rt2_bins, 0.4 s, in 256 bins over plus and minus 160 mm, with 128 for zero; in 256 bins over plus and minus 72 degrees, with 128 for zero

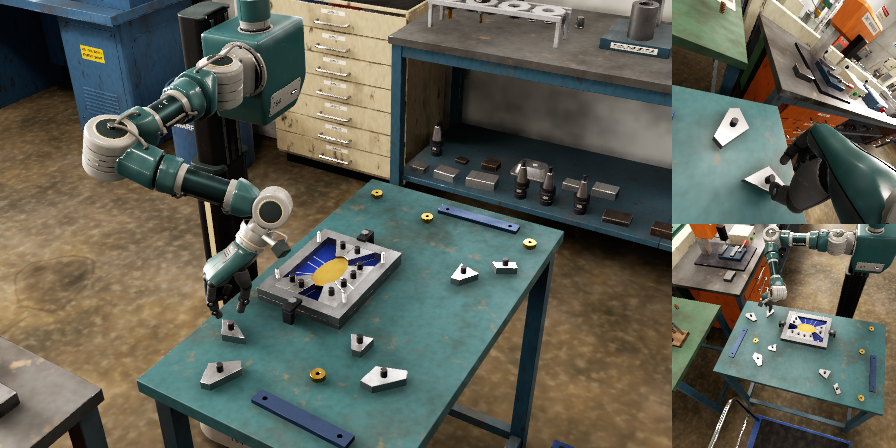R 294 -514 69, 0 -2 -100, -63 -77 2, 15, tips 15 26 125, 15 68 126, 6 44 74, -10 40 66, -22 39 59. Base. Camera 1051 -1426 993, -42 74 -53, 88 48 -3

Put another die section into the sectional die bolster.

0 132 130 118 129 127 129 217 128 128 128 128 128 128 128 128 128 128 128 128 128 128 128 128 128 128
